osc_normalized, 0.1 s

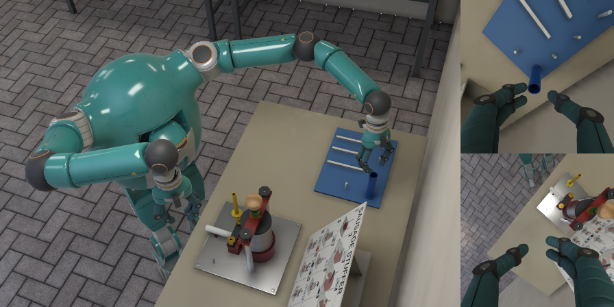R 489 -153 401, -1 0 -100, 27 96 0, 27, tips 0 -22 145, 12 22 147, -12 21 147. L 575 472 155, 16 -6 -99, 25 97 -2, 32, tips 0 25 145, 12 -24 147, -12 -24 147. Base. Camera 1176 -391 1463, -55 32 -77, 60 79 -10

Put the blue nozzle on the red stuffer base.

[0.000, 0.000, 0.000, 0.000, 0.000, 0.000, 0.57, 0.000, 0.000, 0.000, 0.000, 0.000, 0.000, 0.000, 0.000, 0.000, 0.009, -0.008, -0.055, 0.000, 0.000, 0.000, 0.49, 0.000, 0.000, 0.000, 0.000, 0.000, 0.000, 0.000, 0.000, 0.000, 0.000, 0.000, 0.000]
